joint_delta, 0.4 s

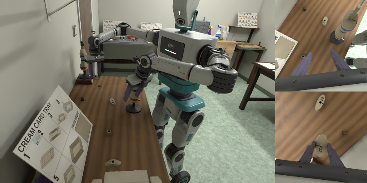R joints 101 62 -110 91 -86 79 -72, 484 -393 139, 1 -1 -100, 99 16 1, 46. L joints 94 43 -93 113 -83 66 -9, 428 62 198, 7 -39 -92, -98 -19 0, 71. Torso joints 401. Base. Camera 821 744 667, -47 -74 -48, -86 50 7

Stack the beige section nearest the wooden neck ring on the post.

R578523508676528560717490 L469556461427443453543479 T501 B500500500
